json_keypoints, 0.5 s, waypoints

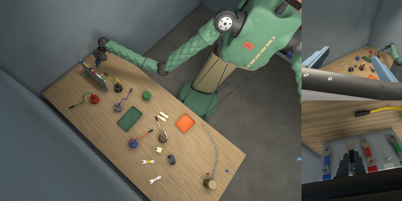R 384 -1060 935, 52 -20 -83, 37 93 1, 13. L 843 262 1396, 28 -96 -7, -96 -27 -6, 110. Camera 1075 -486 2239, -38 -4 -93, -30 95 8
{"right": {"points": [321.4, -1035.5, 1034.1, 377.6, -1075.5, 934.5, 390.1, -1044.6, 934.7]}, "left": {"points": [809.4, 377.5, 1404.5, 780.2, 244.7, 1391.8, 905.0, 280.2, 1400.1]}}

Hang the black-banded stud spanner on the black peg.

{"right": {"points": [324.6, -1036.2, 1020.3, 383.0, -1070.2, 920.6, 390.5, -1051.7, 920.6]}, "left": {"points": [808.8, 376.7, 1404.7, 779.6, 244.0, 1392.0, 904.4, 279.5, 1400.4]}}
